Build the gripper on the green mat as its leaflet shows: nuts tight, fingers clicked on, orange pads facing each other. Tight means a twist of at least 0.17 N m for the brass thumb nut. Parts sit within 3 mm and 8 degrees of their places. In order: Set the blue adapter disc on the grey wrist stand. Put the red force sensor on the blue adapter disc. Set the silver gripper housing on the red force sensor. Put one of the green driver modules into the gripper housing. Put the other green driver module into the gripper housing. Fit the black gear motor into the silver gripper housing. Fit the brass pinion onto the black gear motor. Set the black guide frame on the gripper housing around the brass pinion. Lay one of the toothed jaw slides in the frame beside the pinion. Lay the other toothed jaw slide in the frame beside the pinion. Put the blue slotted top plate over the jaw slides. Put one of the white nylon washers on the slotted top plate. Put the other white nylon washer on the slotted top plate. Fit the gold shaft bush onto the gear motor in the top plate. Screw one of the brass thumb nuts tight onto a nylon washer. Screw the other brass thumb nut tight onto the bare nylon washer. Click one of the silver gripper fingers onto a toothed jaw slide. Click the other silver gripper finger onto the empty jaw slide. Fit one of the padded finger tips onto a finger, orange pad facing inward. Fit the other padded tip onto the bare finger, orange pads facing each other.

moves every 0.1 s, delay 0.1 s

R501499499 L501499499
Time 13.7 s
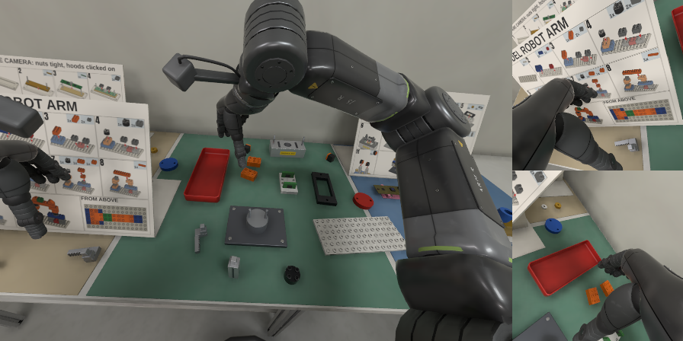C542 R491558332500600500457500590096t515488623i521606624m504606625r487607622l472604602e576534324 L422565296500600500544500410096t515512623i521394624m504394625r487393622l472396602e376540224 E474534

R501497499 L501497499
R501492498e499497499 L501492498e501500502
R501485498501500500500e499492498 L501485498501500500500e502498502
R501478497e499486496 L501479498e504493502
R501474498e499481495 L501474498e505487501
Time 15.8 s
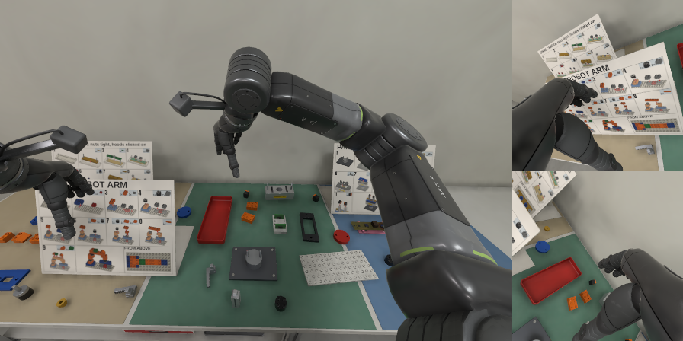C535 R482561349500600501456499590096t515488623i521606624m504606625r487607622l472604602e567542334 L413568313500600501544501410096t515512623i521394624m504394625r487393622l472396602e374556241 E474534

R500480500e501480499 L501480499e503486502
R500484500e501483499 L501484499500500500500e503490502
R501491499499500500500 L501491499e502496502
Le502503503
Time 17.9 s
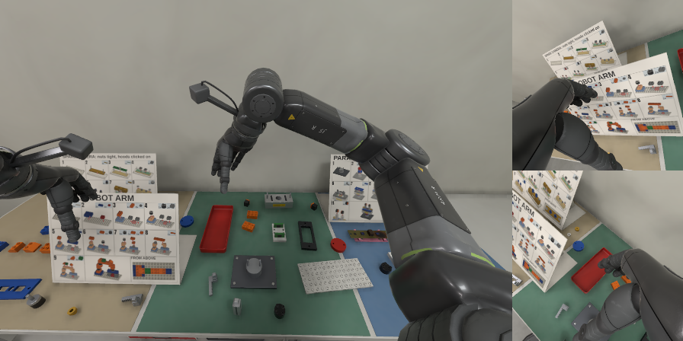C534 R478567338471588462466528590096t515488623i521606624m504606625r487607622l472604602e572549335 L412570314500600500544500410096t515512623i521394624m504394625r487393622l472396602e375562244 E474534

R497493476469513514500e514512496
R498487476465515514500e516512495
R499483477462516513500e516513494
R501477479459517513500e518512493
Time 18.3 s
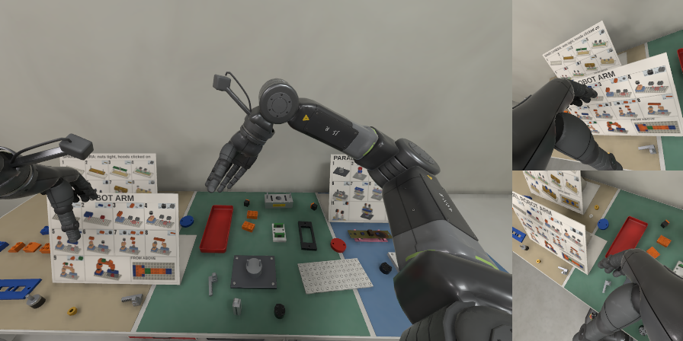C534 R475563328448557437474560576096t515488623i521606624m504606625r487607622l472604602e578554333 L412570314500600500544500410096t515512623i521394624m504394625r487393622l472396602e375562244 E474534

R503474481456518512500e520511491
R505469485453518511500
R507465490449518509500
R510462496446518508500
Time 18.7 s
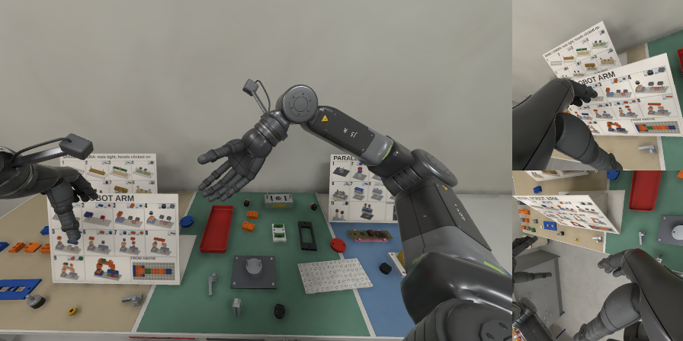C534 R476550321426506433476591534096t515488623i521606624m504606625r487607622l472604602e586558330 L412570314500600500544500410096t515512623i521394624m504394625r487393622l472396602e375561244 E474534

R513460502443517506500
R516460508440515505500
R519461514439513504500
R522462519436512503500
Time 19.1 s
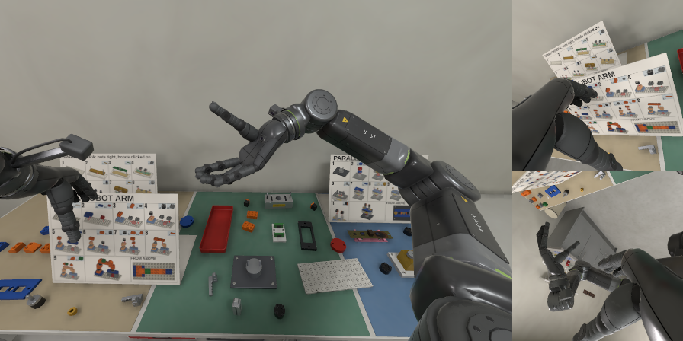C534 R480533324415459468470589466096t515488623i521606624m504606625r487607622l472604602e594562325 L412571314500600500544500410096t515512623i521394624m504394625r487393622l472396602e375562244 E474534

R524465523434509503500
R525468525433506503500
R525473524432502503500
R522477521431498503500
